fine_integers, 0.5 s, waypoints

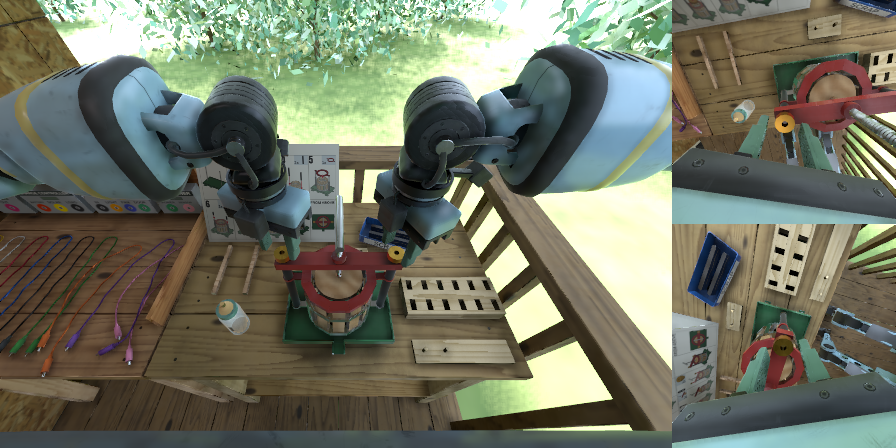R 443 -103 266, 0 0 -100, -88 -47 0, 42. L 444 93 266, 1 0 -100, -37 -93 0, 42. Base. Head 0 48. Camera 208 0 587, 67 0 -75, 0 -100 0
44260,-10280,26556,-26933,16157,98,4205,44429,9286,26613,30847,-5886,185,4248,0,0,0,-7,8427

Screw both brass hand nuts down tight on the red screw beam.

40228,-14469,35553,-26933,16155,93,4205,40383,13329,35605,30858,-5826,177,4247,1,2,1,-11,8427
